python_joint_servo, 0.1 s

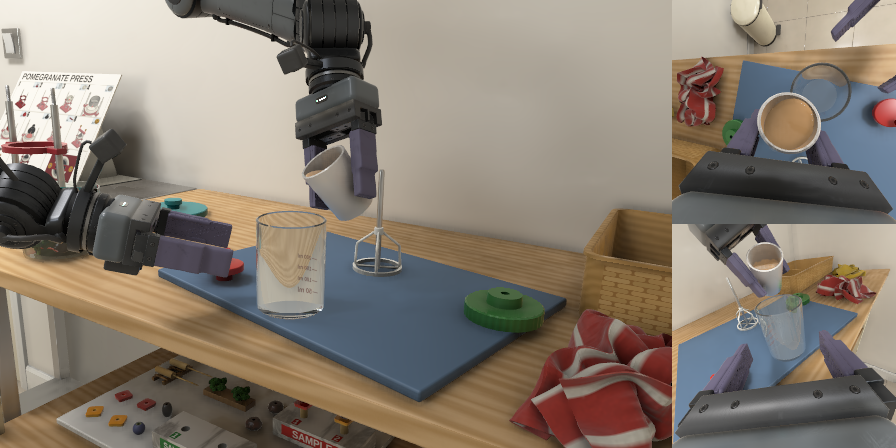R joints -25 2 -24 69 -27 23 153, 231 70 88, 60 76 -24, 78 -62 0, 94. L joints -29 8 2 112 -39 -54 130, 310 185 146, 34 -27 -90, -94 -3 -35, 58. Torso joints 728. Base. Camera 724 -308 275, -63 74 -25, 75 66 3
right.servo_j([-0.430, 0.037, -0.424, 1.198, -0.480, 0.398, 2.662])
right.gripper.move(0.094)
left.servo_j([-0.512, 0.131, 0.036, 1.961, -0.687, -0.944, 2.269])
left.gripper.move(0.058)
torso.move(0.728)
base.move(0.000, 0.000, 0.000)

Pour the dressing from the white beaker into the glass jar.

left.servo_j([-0.520, 0.205, -0.083, 1.985, -0.483, -0.953, 2.087])
left.gripper.move(0.047)
